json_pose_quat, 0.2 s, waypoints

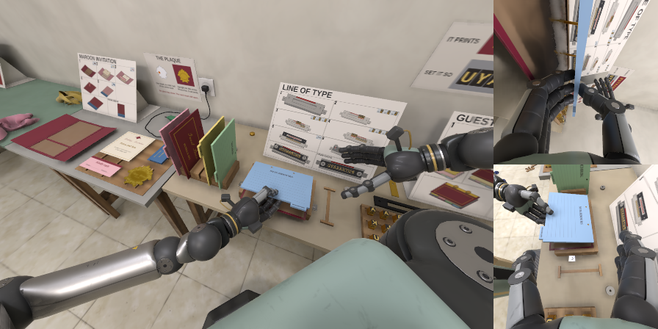R 283 -421 175, 58 54 -61, 68 -73 0, 126, tips 0 -75 145, 23 74 147, 0 74 147, -23 74 147. L 353 -237 90, 25 -95 -18, 12 -15 98, 0, tips 0 10 144, 23 -8 146, 0 -8 146, -23 -8 146. Base. Head -26 46. Camera 124 -37 533, 62 -30 -72, -44 -90 0
{"right": {"position": [0.283, -0.421, 0.175], "rotation": [0.162, -0.836, -0.330, -0.408], "gripper": 0.126, "thumb": [0.000, -0.075, 0.145], "index": [0.023, 0.074, 0.147], "middle": [0.000, 0.074, 0.147], "ring": [-0.023, 0.074, 0.147]}, "left": {"position": [0.353, -0.237, 0.090], "rotation": [0.639, 0.757, 0.127, 0.057], "gripper": 0.000, "thumb": [0.000, 0.010, 0.144], "index": [0.023, -0.008, 0.146], "middle": [0.000, -0.008, 0.146], "ring": [-0.023, -0.008, 0.146]}, "base": [0.000, 0.000, 0.000], "head": [-0.453, 0.807]}

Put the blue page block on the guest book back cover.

{"right": {"position": [0.284, -0.421, 0.174], "rotation": [0.160, -0.836, -0.333, -0.407]}, "left": {"position": [0.353, -0.239, 0.088], "rotation": [0.636, 0.760, 0.124, 0.054], "thumb": [0.000, -0.013, 0.131], "index": [0.023, 0.007, 0.139], "middle": [0.000, 0.005, 0.140], "ring": [-0.023, 0.005, 0.140]}, "base": [0.000, 0.001, 0.001], "head": [-0.452, 0.808]}
